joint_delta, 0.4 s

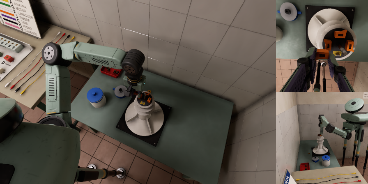R joints -15 115 67 113 58 99 91, 478 -296 354, 0 0 -100, -30 -95 -1, 23. Torso joints 606. Base. Camera 129 -365 1029, 47 8 -88, 11 -99 -3

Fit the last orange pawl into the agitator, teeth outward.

R576473512503529498450491 T501 B500500500
